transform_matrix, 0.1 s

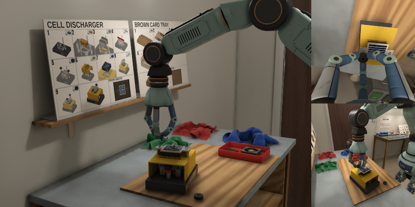R 580 52 168, 0 0 -100, -98 19 0, 20, tips 0 -18 146, 16 9 145, -15 9 146. Base. Camera -24 1043 495, 52 -83 -20, -85 -53 -1
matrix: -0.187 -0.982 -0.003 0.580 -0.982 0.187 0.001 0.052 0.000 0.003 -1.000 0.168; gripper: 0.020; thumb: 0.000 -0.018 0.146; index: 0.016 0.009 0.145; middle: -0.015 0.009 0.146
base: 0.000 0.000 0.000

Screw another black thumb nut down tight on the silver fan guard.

matrix: -0.187 -0.982 -0.004 0.580 -0.982 0.187 0.001 0.052 0.000 0.004 -1.000 0.163; gripper: 0.005; thumb: 0.000 -0.006 0.141; index: 0.003 0.001 0.138; middle: -0.002 0.000 0.138
